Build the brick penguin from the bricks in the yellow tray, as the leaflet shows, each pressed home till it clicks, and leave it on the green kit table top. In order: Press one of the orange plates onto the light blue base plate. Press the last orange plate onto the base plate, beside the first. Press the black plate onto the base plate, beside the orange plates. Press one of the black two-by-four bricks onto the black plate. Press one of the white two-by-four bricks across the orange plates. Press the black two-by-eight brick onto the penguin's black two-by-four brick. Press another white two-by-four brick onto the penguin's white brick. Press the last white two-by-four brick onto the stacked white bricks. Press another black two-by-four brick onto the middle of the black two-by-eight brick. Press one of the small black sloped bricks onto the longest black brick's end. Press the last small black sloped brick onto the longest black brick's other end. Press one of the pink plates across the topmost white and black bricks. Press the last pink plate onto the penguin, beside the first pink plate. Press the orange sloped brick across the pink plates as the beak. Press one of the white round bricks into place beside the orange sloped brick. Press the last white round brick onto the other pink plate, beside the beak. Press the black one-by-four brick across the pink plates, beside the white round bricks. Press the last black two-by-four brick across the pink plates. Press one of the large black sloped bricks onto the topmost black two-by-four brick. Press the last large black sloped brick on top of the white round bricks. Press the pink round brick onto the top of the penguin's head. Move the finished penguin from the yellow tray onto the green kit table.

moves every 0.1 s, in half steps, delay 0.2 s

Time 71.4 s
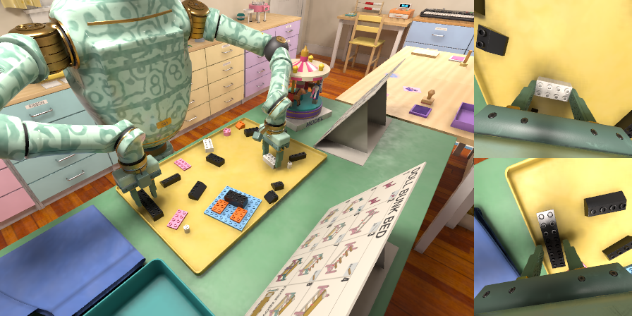C539 R432642377500600500573500568039e383553337 L530647429501600500448501585063e536571498

L487484481500496500500
L474474463500490500500
L463466446502486500500
L450462425502482502500
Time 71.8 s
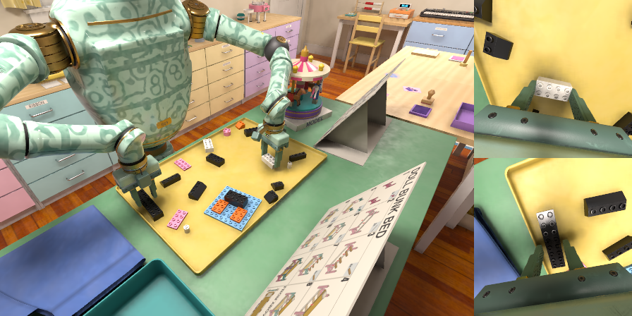C539 R432642377500600500573500568039e383553337 L528645426501600500446501584063e536570497

L441462407500478500500
L432464396498474500500
L430470392498472500500
L428480390500472500500
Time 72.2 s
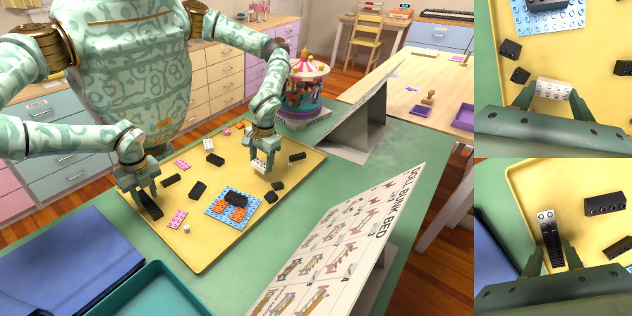C539 R432642377500600500573500568039e383553337 L517637409500600500434500575063e533568481

L430490394500474500500
L436496403498476500500
L445500417498480500500
L458504436498484500500
